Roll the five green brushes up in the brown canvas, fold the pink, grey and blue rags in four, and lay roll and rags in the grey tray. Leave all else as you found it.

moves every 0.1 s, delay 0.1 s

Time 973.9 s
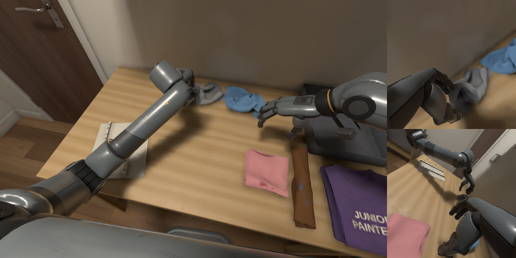C555 R565611326497600501416497554072t517503624i528591625m506592625r483591621e630541239 L496625382505599515481516403046t517484623i526422625m506422625r485422621e434610286 E508555

L501504498492486503500
L501503499494487503500
L500502499496492502500
hold
hold
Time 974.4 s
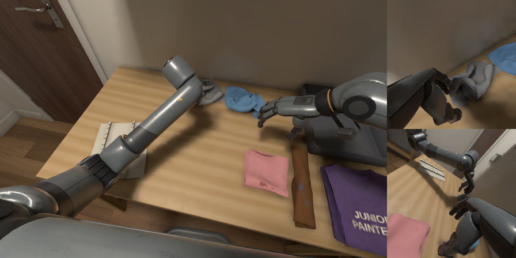C555 R565611326497600501416497554072t517503624i528591625m506592625r483591621e630541239 L496627381500600506498506400046t517484623i526422625m506422625r485422621e440609289 E508555

L499505504499503500500
L499511508498506500500
L498513510497507500500
L498513509497506500500
L499511506499504500500
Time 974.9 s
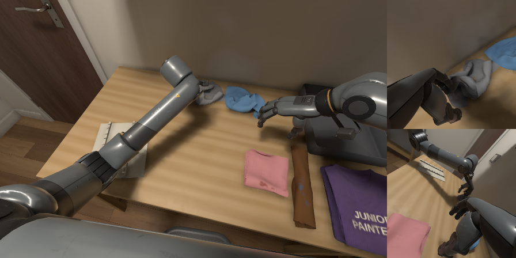C555 R565611326497600501416497554072t517503624i528591625m506592625r483591621e630541239 L496632385500600502489502401046t517484623i526422625m506422625r485422621e440608291 E508555

L500509502
L500508500500501499500
L500508500500502499500
L500509501
L500509501
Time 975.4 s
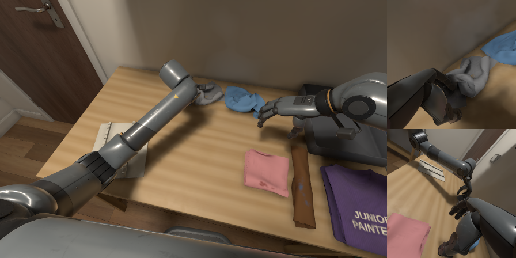C555 R565611326497600501416497554072t517503624i528591625m506592625r483591621e630541239 L495637386500600502486502401046t517484623i526422625m506422625r485422621e440608290 E508555

L500509501500501500500
L500508501
L500505500
hold
hold
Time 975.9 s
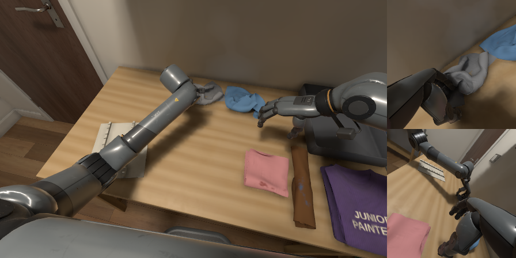C555 R565611326497600501416497554072t517503624i528591625m506592625r483591621e630541239 L496640386500600502485502401046t517484623i526422625m506422625r485422621e440609290 E508555

hold
L500501500
L500502500
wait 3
L500502500
Li500501500
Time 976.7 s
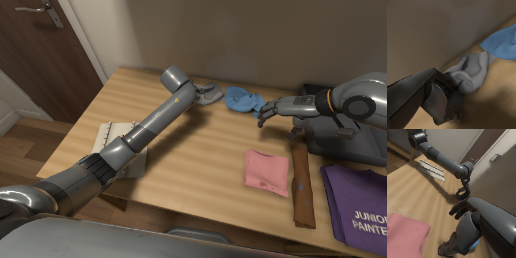C555 R565611326497600501416497554072t517503624i528591625m506592625r483591621e630541239 L496641386500600502485502401046t517484623i526422625m506422625r485422621e440609289 E508555

L500502500
hold
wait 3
L499501500
L499502500i500500499
L500502500
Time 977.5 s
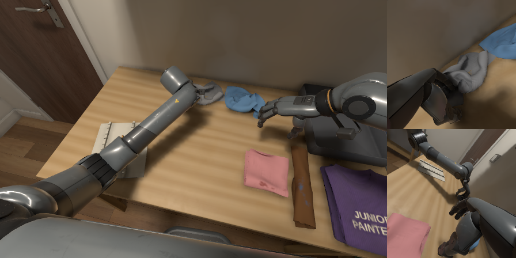C555 R565611326497600501416497554072t517503624i528591625m506592625r483591621e630541239 L495642386500600502485502401046t517484623i526422625m506422624r485422621e440609289 E508555

hold
hold
L500502500
hold
Li500500501
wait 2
Lm500499500
Li500499500
Lt500496500i500504500m500504500r500505500
Lt500495500i500505500
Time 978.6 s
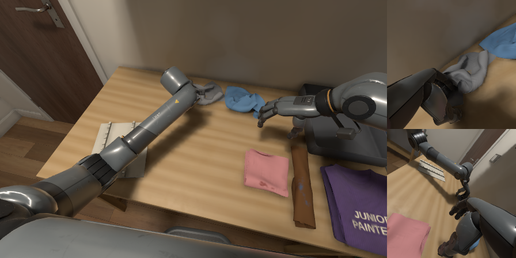C555 R565611326497600501416497554072t517503624i528591625m506592625r483591621e630541239 L496642386501600502485502401045t517484623i526423625m506423624r485422621e440609289 E508555

Lm500504500r501506500
L500502500t500496500i500505500m500504500r501506500
Lt500497500i499505500m500504500r501506500
Lt500497500i499505500m500504500r501506500
Lt500497501i499506500m500504501r501506500
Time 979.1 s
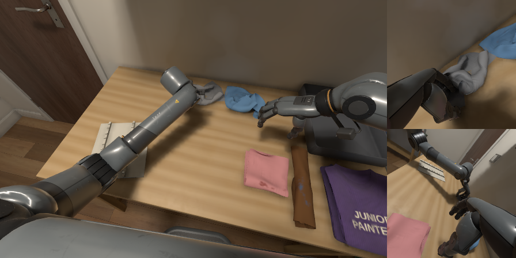C555 R565611326497600501416497554072t517503624i528591625m506592625r483591621e630541239 L496642386501600502485503401032t517478623i526429625m506429624r486432621e440609289 E508555

Lt500497501i499506500m500504501r501506499
Lt500496500i499506499m500504500r501506499
Lt500494500i499507500m500505500r501506500
Lt500494500m500505500
Lt500494500i500505500m500504500r500505500
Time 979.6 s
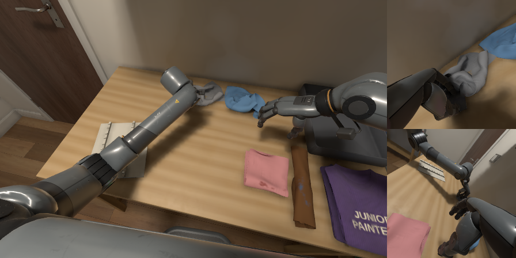C555 R565611326497600501416497554072t517503624i528591625m506592625r483591621e630541239 L496642386501600502485503401018t517471624i525437625m506436624r486441621e440609289 E508555

Lt500494499i499507499m500505500r501506500
Lt500494499i499507499m500505500r501506500
Lt500495500r501506500
Lt500496500i500505500m500504500r501506499
Lt500496500i500505500m500504500r500505499
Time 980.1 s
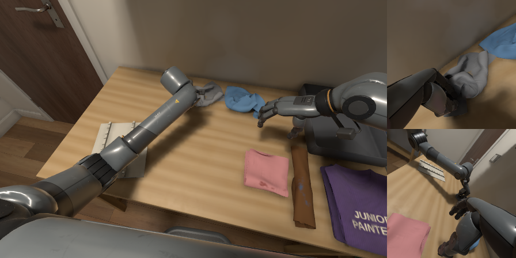C555 R565611326497600501416497554072t517503624i528591625m506592625r483591621e630541239 L496642386501600502485502401004t517464624i524445625m506443624r487449621e440609289 E508555

Lt500495500i500505500m500504501
Lt500495500i499506499m500504500r500502500
Lt500495500m500504500
Lt500494500m500505500
Lt500493500
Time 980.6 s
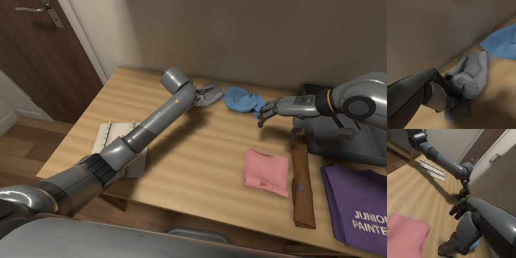C555 R565611326497600501416497554072t517503624i528591625m506592625r483591621e630541239 L496642386501600502485502401000t516460625i524449625m506450624r487452621e440609289 E508555

Lt501493498i500504499m500501500
Lt502487495i499509497m500503498
Lt502482493i499512495m500505497
Lt502483494m500505498
hold
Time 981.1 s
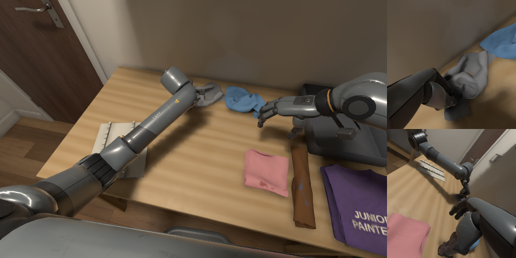C555 R565611326497600501416497554072t517503624i528591625m506592625r483591621e630541239 L496642386501600502485502401000t516458624i524449625m506450624r487453621e440609289 E508555

L499502500i499511496
L500502501
hold
L500502501
hold
L500502501
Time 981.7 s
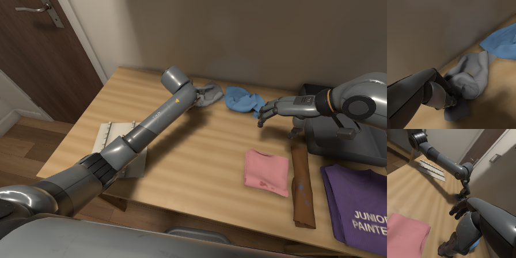C555 R565611326497600501416497554072t517503624i528591625m506592625r483591621e630541239 L496642387500600502485502401000t516458624i524450625m506451624r487453621e440609290 E508555

hold
L500502502
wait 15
L500498501
L500494500501500500500
L500490500
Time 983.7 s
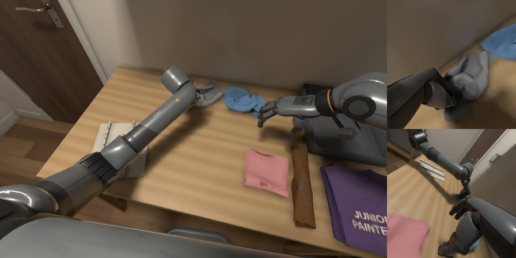C555 R565611326497600501416497554072t517503624i528591625m506592625r483591621e630541239 L496641387500600502485502401000t516458624i524450625m506451625r487453621e440609290 E508555

L500489499501501500500
L501486498502502500500
L501484497504503499500
L501483497504503499500
L501483496504503499500
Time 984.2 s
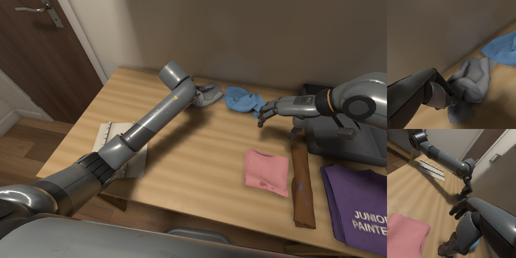C555 R565611326497600501416497554072t517503624i528591625m506592625r483591621e630541239 L496634386501600507482507402000t516458624i524450625m506451625r487453621e438609289 E508555

L501483496504503499500t501499499i500499500m500498500r500496500e491499499
L501484497505503499500
L501483497505504499500t501499499
L501484497504503499500i500499500
L501490498502502500500
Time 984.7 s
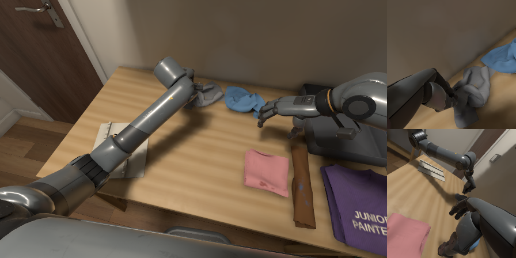C555 R565611326497600501416497554072t517503624i528591625m506592625r483591621e630541239 L497624385504599515476516404000t516461624i524450625m506449625r487449621e434609289 E508555

Lt501497499i500498500
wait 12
Li500497500
hold
hold
hold
hold
hold
hold
hold
Lt500497499i500497500
Li500497500
Li500497500
Lt501497499i500497500
hold
Li500498500
hold
hold
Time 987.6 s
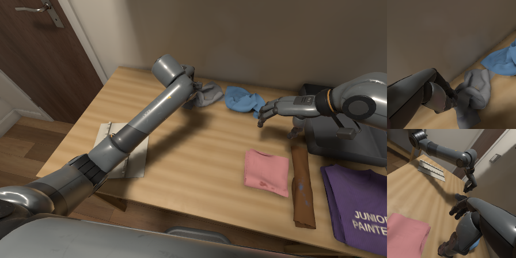C555 R565611326497600501416497554072t517503624i528591625m506592625r483591621e630541239 L497623384504599516475517405000t515461624i524451624m506450625r487449621e434608289 E508555

Lt501496499
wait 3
Lt501497499i500497500
Li500497500
Li500497500
Lt501496499i500497500m500501500
Li500498500
hold
Li500497500
Lt501497499i500497500
Li500497500
Li500497500
Li500497500
Lt501496499i500497500
Li500497500
Li500497500
Li500497500
Li500497500
Li500497500
Li500497500
L499501500t500499499i501494501m500497500r500497501
L499504499499500500500t500511501i501484502m500486502r499491501
L499506499t501521501i502473502m500478501r498475501
L499507499499500500500t501526500i503473500m500475501r498480500
L499507499498501500500i502484499m500485499r498481499
L500507499t500509498i501492498m500491498r499491499
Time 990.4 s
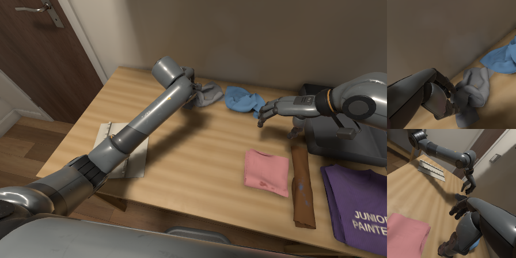C555 R565611326497600501416497554072t517503624i528591625m506592625r483591621e630541239 L497626384504599514474515404041t516482624i526424626m506426626r485427622e434609288 E508555

L499506499499500500500t500503500
L499506498498500501500
L499506499t501500500m500499500
L500506499499501500500t501499500i500501500
L500507499498501500500i500501500
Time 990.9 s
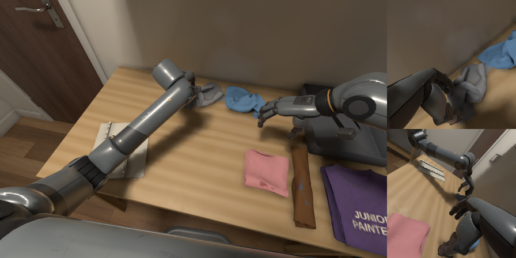C555 R565611326497600501416497554072t517503624i528591625m506592625r483591621e630541239 L496629383503599512474512404051t517488624i527419625m506420624r484420621e434609287 E508555

L499506499t500499500
L499505499
L499506499499500501500
L499505500
L500504500
